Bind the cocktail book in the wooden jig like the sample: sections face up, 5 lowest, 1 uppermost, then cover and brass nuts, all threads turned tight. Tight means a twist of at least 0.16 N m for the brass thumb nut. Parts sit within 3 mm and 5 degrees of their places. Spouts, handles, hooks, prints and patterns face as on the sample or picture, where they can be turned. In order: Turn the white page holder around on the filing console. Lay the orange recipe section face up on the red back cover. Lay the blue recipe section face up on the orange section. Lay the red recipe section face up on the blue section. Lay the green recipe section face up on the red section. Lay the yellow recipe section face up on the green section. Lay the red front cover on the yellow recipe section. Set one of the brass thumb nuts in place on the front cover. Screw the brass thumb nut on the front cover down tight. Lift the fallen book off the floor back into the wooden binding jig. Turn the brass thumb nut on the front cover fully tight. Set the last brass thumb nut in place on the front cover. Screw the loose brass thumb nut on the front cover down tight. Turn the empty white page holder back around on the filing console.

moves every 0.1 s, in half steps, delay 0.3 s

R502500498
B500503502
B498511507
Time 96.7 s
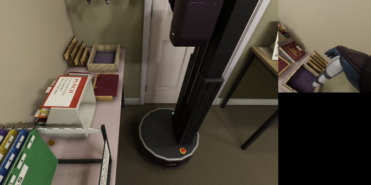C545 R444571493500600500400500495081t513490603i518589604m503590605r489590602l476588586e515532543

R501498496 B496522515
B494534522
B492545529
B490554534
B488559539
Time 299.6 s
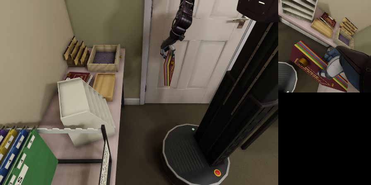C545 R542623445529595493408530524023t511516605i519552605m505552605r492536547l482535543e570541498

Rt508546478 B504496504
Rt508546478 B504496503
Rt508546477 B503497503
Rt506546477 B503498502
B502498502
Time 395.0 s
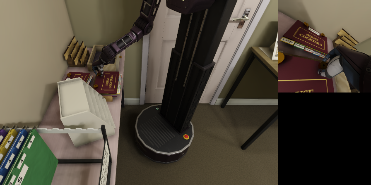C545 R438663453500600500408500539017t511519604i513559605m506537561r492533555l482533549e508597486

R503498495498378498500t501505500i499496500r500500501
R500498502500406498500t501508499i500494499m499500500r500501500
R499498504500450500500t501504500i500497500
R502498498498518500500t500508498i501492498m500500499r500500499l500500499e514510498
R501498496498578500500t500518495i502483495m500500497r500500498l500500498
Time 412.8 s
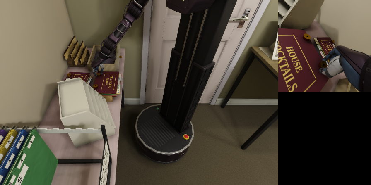C545 R439663453501600499408500461008t508525604i514555605m506536555r492534549l482534545e496586509

R500500500500560500500t510534482i505468483
R500500500502560500500
R502498500502560500500t510534483i505469484r499501499l500501500e510518440
R502498500502560500500
R500500500500558500500i505470485
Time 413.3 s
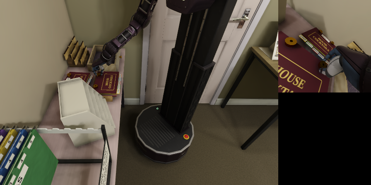C545 R438663453500600499400500509009t510524604i514555605m506537553r492534548l482534543e506594497

R502498498500538500500t507533483r500501500
Rt506533484
hold
hold
hold
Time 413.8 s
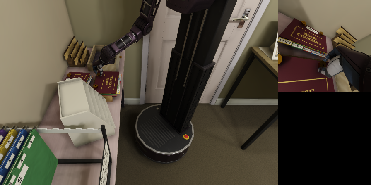C545 R438663453500600500415500552010t514524604i513555605m506537553r491535547l482535543e508597484

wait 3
Rt503518494i502484495
Rt500499500i500499500
R502498500500498500500t500498500i500502500
Rt500496500i500504500
Rt501494500i500505500m500500502r500500501l500500501
Rt500495500i500505500m500500505r500499504l500498504
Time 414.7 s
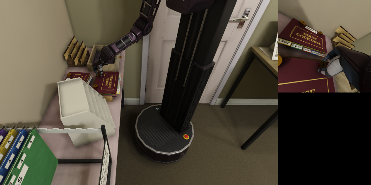C545 R438663453500600500415500553011t513523604i513556605m506537553r492536547l482535543e508597483

Rt500497500i500501500m500499506r500499503l500499503
Rm499499506r500499505l501498504
Rt500501500m499500504r500499504l501499503
Rm500500503r500499504
R502500498r500500502
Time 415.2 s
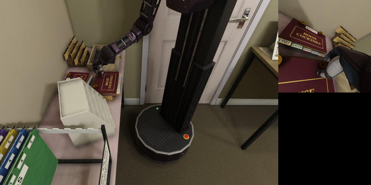C545 R439663453500600500415500552020t513517604i513562605m506537557r492535550l481534546e508597484

R502500498500480502500m500500501l500500501
R500500498500444502500r500500501l500500501
R500500500500414500500
R502500500500402500500e468466601
R502500500500400500500
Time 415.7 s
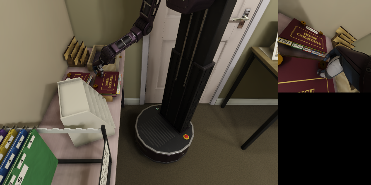C545 R439663453500600500413500550019t513518604i513561605m505536562r492534555l482533549e508597485

R502498498500400500500
R502498498500398498500
R503500495500398498500
R500500502500420500500
R499498504498454500500
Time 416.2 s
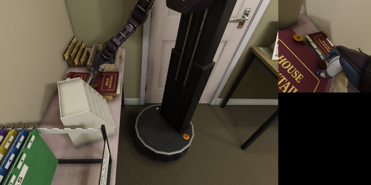C545 R438663453500600500403500476018t513518604i513561605m505536562r492534556l482533550e500589505

hold
hold
hold
R502500500500502500500
Rt500507499i501493499m500500499r500500499
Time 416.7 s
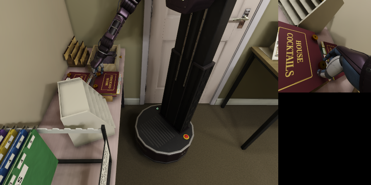C545 R438663453500600500428500430018t513518604i513561605m505536562r492534556l482533550e485578512

R502500498t500504500i500496500m500500501r499500500
Rt500504500i500497500m500500501r499500500
Rt500499500i500501500
Rt501514496i502486496m500500498r501500499l500500499
Rt502522493i503479493m500500497r501500497l501500498
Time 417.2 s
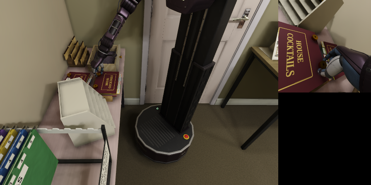C545 R438663453500600500428500431013t513521604i513558605m505536562r492534555l482533550e485578512

R502500498500504500500t501517495i502484495
R502498498500516500500t501517495i501484495m500500497l501500498
R502498498500530500500r500500498l500500498
R500500498502544500500i502484495m500500497r500500498l500500498e545534489
R500500500502554500500t503519494i503482494m500500497r500500498l500500498
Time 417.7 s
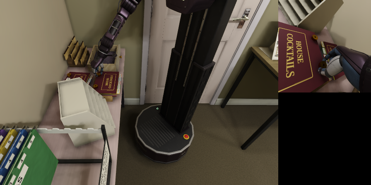C545 R439663453500600500427500432010t513523604i514555605m505536560r492534553l483533548e486578512

R500500500500560500500t505523491i503478491r500500498
R500500502500560502500t507527489i503475489m500500497r500500498l500501498
R500500502500562502500t509531486i505472487r500500498
R501498504502560502500t511534483i506469484m500501498r500501498
R502500502502546500500t512536481i505467481l500501499
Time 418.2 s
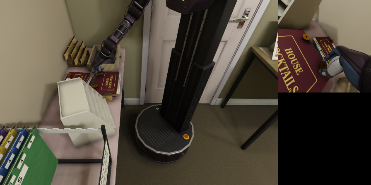C545 R439663452501600499406500465009t508524603i513555604m505536555r492534550l482533545e496586508

R502500502502532500500m500501499
R502500502500524500500r499501499l500501499
R502498502500522500500
R502498502502520500500t514535481
R502500502502520500500
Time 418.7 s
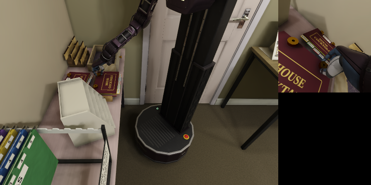C545 R438663452500600500400500503008t507525603i515554605m505537553r492534548l482535543e505594499

R502498500500498500500
Rt515535481i505468482r500501500
hold
hold
hold
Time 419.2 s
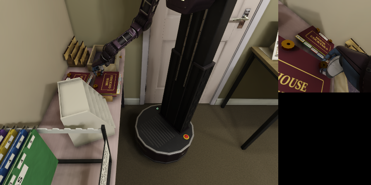C545 R438663453500600500401500512009t508525603i515554605m505538553r491535547l482535543e507595495

R504498497500498500500t509530487i504474488
Rt503512497i501489497
R502498498500496500500t499499500i500501500
R502500498t499497500i500502500
Rt500495500i500504500
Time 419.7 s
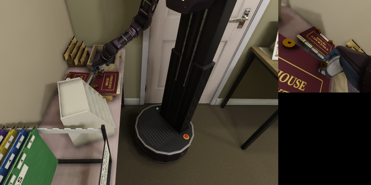C545 R438663453500600499401500510010t512524604i514555605m505538553r491536547l482535543e507595496

Rt501494500i499505500m500499504r500499503l500499501
Rt501496500i499505500m500500505l500498504
Rt501498500i499501500m500500506r500498504l500499503
Rt501500500m500500505r500499504l501498503
R500494498t501497500i500502500m500499504r500499504l501499503
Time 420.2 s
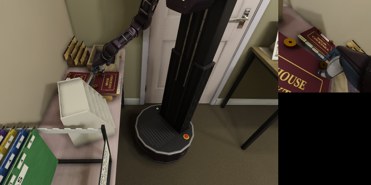C545 R439663453500600499400500509019t511518604i513561605m505537555r491535549l482534543e507595496

R502486498m500500502r500500503
R502476500t500488500i500512500m500500502
R502468500t500478500i500522500r500500501l500500501
R500470498t500477499i500522499r500500501l500500501
R500482498i500514498
